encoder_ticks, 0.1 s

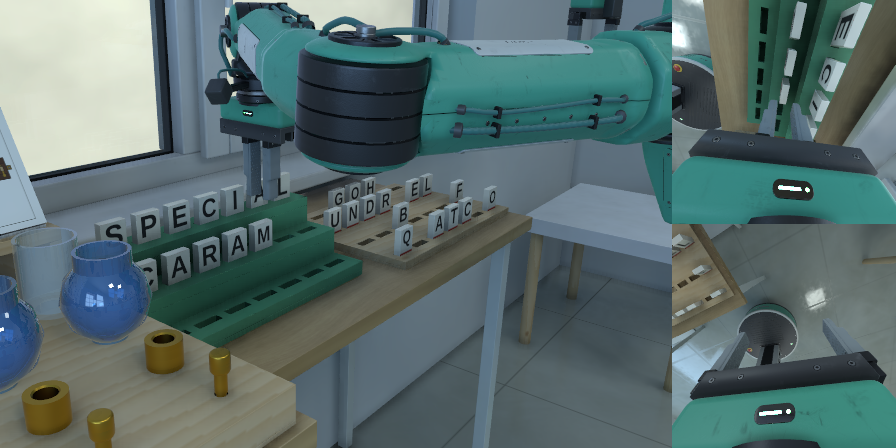R joints 115 53 -90 117 -67 101 -114, 467 -236 266, 0 0 -100, 0 -100 0, 110. L joints 90 83 -84 107 92 -95 -53, 487 516 118, 1 0 -100, 97 23 0, 21. Torso joints 479. Base. Camera -266 1002 369, 73 -60 -32, -63 -78 2
3362,2656,1022,3381,1285,3195,750,110,3068,2994,1095,3262,3090,965,1443,21,479,0,0,2048

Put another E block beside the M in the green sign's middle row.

3364,2654,1027,3375,1290,3202,749,110,3144,2954,1063,3266,3117,927,1490,28,473,0,0,2048
